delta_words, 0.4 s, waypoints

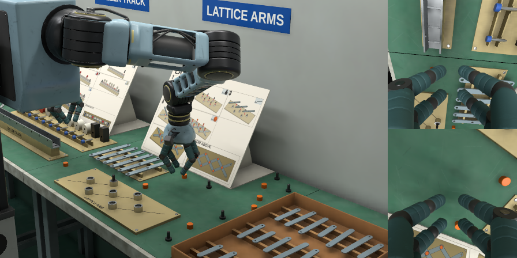R -35 594 1423, 1 100 7, -95 -1 31, 15, tips 19 -16 131, 19 15 131, -19 15 131, -19 -15 132. L -395 531 1664, 10 99 -10, 68 0 73, 14, tips 19 15 131, 19 -15 131, -19 -15 131, -19 15 131. Base. Camera 662, 0 32 95, 100 -1 0

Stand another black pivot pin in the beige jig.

R right 78 down 22 near 9 tipnear 1 close 1t500500500i500500500m500499500r500500500 L right 0 open 1t500500500i500500500m500500500r500501500 B500500500
